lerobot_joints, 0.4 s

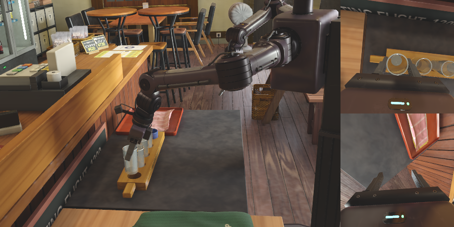R joints 107 42 -118 121 -61 -26 72, 497 -146 155, 50 1 -87, 87 3 50, 80. L joints 85 91 -97 95 -58 -12 119, 464 556 121, 34 17 -92, 45 -89 0, 52. Torso joints 748. Base. Camera -366 1539 744, 52 -78 -35, -84 -54 -5
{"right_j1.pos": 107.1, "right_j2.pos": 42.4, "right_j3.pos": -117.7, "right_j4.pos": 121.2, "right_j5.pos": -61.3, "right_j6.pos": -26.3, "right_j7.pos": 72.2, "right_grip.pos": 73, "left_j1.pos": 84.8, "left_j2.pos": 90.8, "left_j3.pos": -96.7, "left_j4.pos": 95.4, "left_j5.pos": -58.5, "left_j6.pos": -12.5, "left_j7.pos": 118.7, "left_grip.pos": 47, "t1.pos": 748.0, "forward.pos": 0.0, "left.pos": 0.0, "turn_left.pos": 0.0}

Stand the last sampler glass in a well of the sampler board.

{"right_j1.pos": 107.1, "right_j2.pos": 42.4, "right_j3.pos": -117.7, "right_j4.pos": 121.2, "right_j5.pos": -61.3, "right_j6.pos": -26.3, "right_j7.pos": 72.2, "right_grip.pos": 73, "left_j1.pos": 84.3, "left_j2.pos": 91.0, "left_j3.pos": -96.9, "left_j4.pos": 95.9, "left_j5.pos": -58.1, "left_j6.pos": -12.3, "left_j7.pos": 119.0, "left_grip.pos": 40, "t1.pos": 748.0, "forward.pos": 0.0, "left.pos": 0.0, "turn_left.pos": 0.0}
